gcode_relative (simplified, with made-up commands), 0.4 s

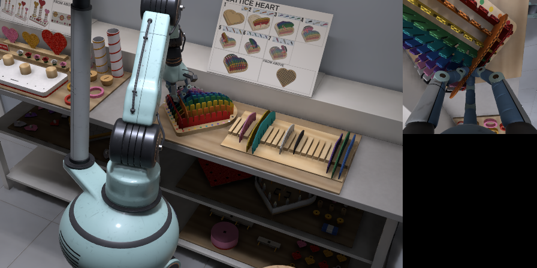R 356 350 872, 7 -4 -100, -94 32 -8, 1, tips 0 -10 147, 6 5 146, -6 5 146. Base. Camera -546 -914 1906, 49 62 -61, 78 -62 0

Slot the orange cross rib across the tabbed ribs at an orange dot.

G91 G1 X0.0 Y0.0 Z0.0 A0.0 B0.0 C0.0 S9.5
M100 (thumb) 0.0 -17.3 7.0
M100 (index) 16.3 11.7 8.5
M100 (middle) -16.3 11.5 8.5
